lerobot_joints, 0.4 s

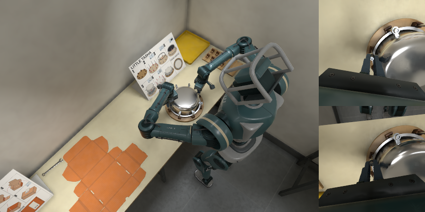R joints 81 30 -99 113 76 -81 -112, 375 -73 102, 2 1 -100, -29 96 0, 10. L joints 79 41 -95 105 80 -81 53, 432 157 101, -1 -1 -100, -21 -98 1, 10. Torso joints 474. Base. Camera -118 605 1381, 40 -27 -88, -65 -76 -6
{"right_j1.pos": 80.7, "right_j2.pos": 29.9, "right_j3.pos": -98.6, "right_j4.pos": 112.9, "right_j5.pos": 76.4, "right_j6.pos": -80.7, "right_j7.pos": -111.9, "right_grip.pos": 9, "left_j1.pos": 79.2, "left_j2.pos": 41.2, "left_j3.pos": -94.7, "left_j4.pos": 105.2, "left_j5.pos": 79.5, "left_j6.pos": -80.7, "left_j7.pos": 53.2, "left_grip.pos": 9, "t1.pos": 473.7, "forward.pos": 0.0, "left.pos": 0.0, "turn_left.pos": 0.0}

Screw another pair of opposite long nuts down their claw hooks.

{"right_j1.pos": 77.6, "right_j2.pos": 30.8, "right_j3.pos": -95.6, "right_j4.pos": 113.8, "right_j5.pos": 73.0, "right_j6.pos": -82.6, "right_j7.pos": -62.0, "right_grip.pos": 0, "left_j1.pos": 80.7, "left_j2.pos": 41.3, "left_j3.pos": -96.5, "left_j4.pos": 104.1, "left_j5.pos": 82.6, "left_j6.pos": -79.3, "left_j7.pos": 6.4, "left_grip.pos": 0, "t1.pos": 473.5, "forward.pos": 0.0, "left.pos": 0.1, "turn_left.pos": 0.0}
